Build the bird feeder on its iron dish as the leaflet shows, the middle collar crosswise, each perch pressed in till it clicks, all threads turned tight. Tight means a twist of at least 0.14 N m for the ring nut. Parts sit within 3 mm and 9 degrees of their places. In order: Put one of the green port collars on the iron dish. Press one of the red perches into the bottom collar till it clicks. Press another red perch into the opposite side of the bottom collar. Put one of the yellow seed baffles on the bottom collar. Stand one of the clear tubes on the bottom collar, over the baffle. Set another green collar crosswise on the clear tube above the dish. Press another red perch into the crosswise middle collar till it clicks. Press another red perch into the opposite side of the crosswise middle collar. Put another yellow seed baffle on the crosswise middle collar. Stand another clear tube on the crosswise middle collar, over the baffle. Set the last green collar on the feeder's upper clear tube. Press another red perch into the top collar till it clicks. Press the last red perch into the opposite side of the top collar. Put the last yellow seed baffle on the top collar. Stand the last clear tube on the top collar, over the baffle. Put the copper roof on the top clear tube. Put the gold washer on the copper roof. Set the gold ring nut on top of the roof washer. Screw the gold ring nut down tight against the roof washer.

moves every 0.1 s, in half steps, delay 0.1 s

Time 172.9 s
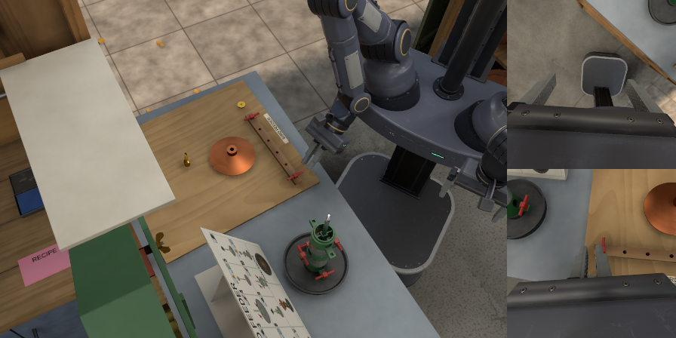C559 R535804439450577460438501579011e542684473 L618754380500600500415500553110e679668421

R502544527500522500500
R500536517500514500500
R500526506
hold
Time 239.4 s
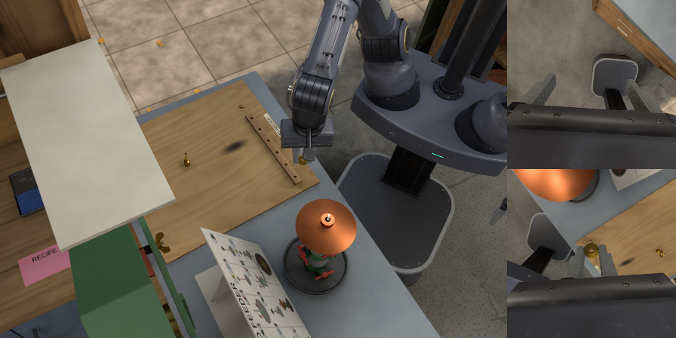C559 R527748406500600500400500494022e552674479 L642754362500600500415500553110e686669421

R538484402500486500500
R538500402
R533508417
R526508432
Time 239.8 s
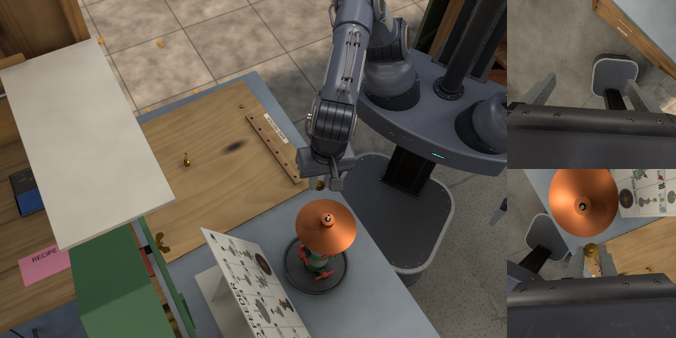C559 R535744386500600501402500482022e554682462 L642754362500600500415500553110e686669421

R517504455
R512504474
R505500490
hold
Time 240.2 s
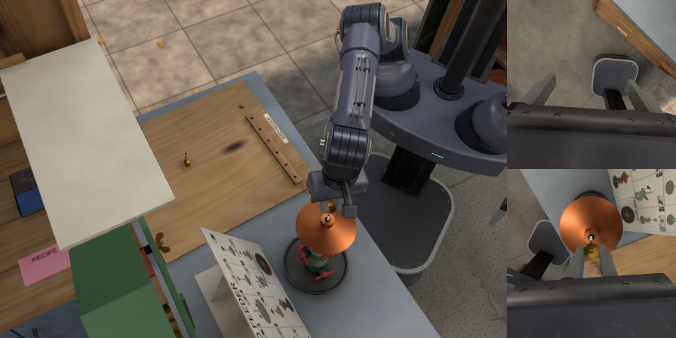C559 R539746375500600500402500482022e557688452 L642754362500600500415500553110e686669421

R501498502
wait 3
R500500504
R498500505
hold
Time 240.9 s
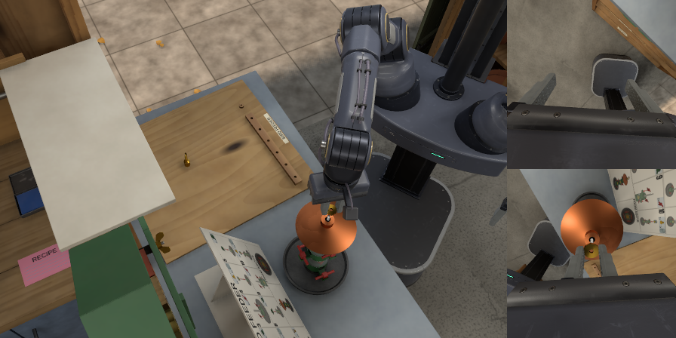C559 R539746374500600500402500482022e557689451 L642754362500600500415500553110e686669421

hold
hold
R501506504
R501516504
R501522502
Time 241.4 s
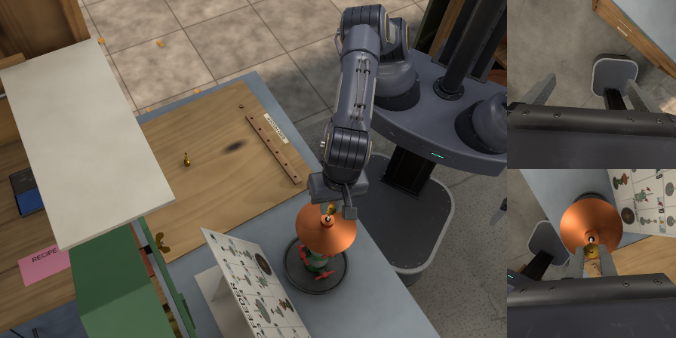C559 R539746375500600500402500482022e556688451 L642754362500600500415500553110e686669421

R501524502
R501520502
R499518503
R499518503
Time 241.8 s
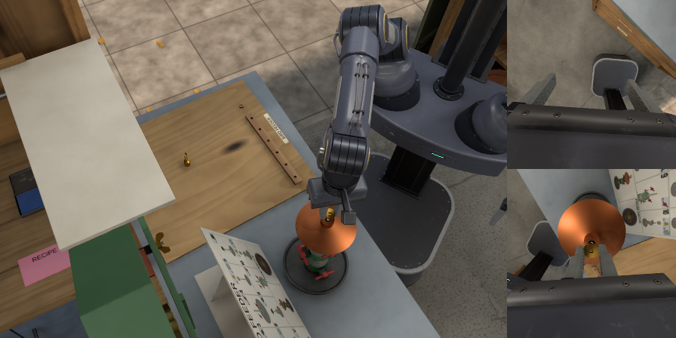C559 R539751375500600500402500482022e556689451 L642754362500600500415500553110e686669421

R499518503
R501518504
R501516504500500500514
R501510502
